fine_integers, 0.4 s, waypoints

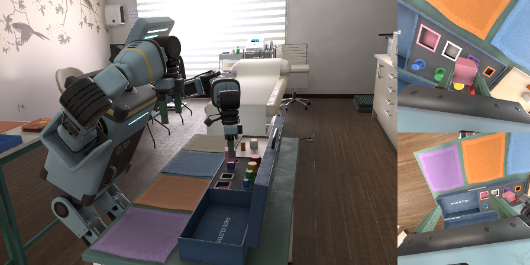R 390 -186 367, 0 0 -100, 0 100 0, 110. L 525 47 152, -1 1 -100, -28 96 1, 41. Base. Camera 796 -1159 654, -30 90 -32, 95 29 -7
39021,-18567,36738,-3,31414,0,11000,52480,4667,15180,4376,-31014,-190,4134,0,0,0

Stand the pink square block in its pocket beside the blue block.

39015,-18562,36719,-7,31417,17,11000,51879,-5677,14361,127,-31356,-60,3551,-8,16,0
